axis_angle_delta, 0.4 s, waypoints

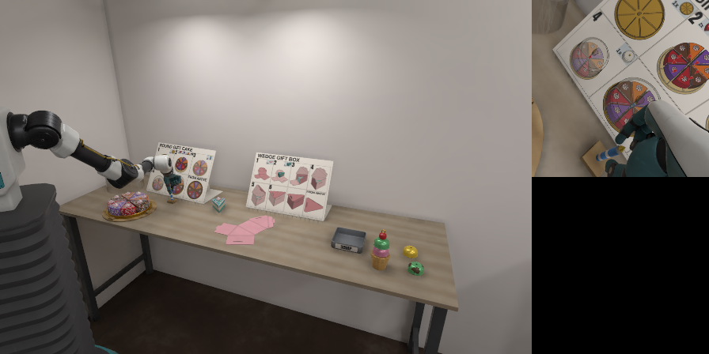R 494 -601 71, 0 0 -100, 90 -43 0, 12, tips 15 27 124, 16 65 125, 6 43 74, -10 40 66, -21 39 60. Base. Camera -1241 -448 789, 86 -35 -36, -38 -92 -1

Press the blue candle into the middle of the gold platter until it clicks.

position: 0.0 -0.1 -0.1; gripper: 0.8; thumb: 0.0 0.3 0.0; index: 0.0 -0.3 0.0; middle: 0.0 0.0 0.1; ring: 0.0 0.1 0.0; little: 0.0 0.0 0.0
base: 0.0 0.0 0.0
